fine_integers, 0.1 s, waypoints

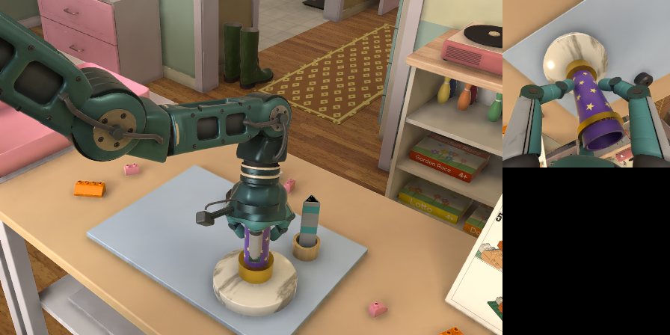R 447 -274 881, 27 7 -96, 93 22 28, 44, tips 0 -30 152, 26 15 152, -26 15 152. Camera -255 -464 1519, 80 23 -56, 30 -95 3
44661,-27431,88117,18306,23114,3351,4377,0,-2955,15191,2649,1529,15204,-2635,1521,15219

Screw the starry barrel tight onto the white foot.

44760,-27283,88046,18488,22931,3327,3829,0,-2594,15191,2483,1407,15198,-2514,1438,15217
